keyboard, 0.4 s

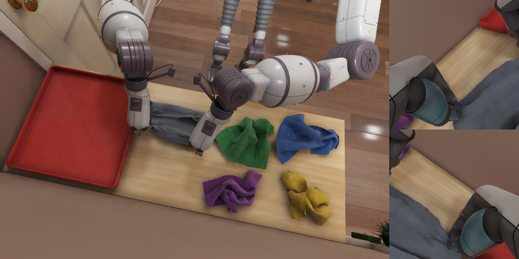R -141 719 235, 0 100 1, -17 1 -99, 0, tips 20 49 153, 26 65 155, 6 60 154. L 42 719 174, 0 100 1, 44 -1 90, 0, tips 20 -50 154, 26 -63 155, 7 -60 155. Base. Camera 765, 3 96 29, 100 -3 0

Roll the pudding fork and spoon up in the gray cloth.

R> r2 w1 L> d1 r2 w1
